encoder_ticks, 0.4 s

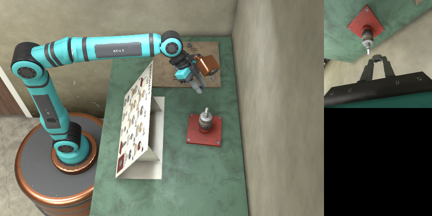R joints -6 -4 94 -25 59 43, 733 -17 242, 54 -32 -78, 51 86 0, 26. Base. Camera 653 -892 1399, -5 55 -83, 100 4 -4
1985,2002,3121,1761,2723,2542,26,0,0,2048

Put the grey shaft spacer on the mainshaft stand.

2049,2027,3133,1770,2669,2512,17,0,0,2048
